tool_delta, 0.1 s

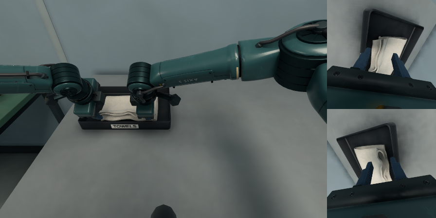R -52 367 430, -1 87 49, 0 49 -87, 44. L -226 365 437, 0 85 52, -1 -52 85, 54. Base. Head 0 40. Camera 1253, 0 64 77, 100 0 0

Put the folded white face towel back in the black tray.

R500500494500500500500 L500501493 B500500500
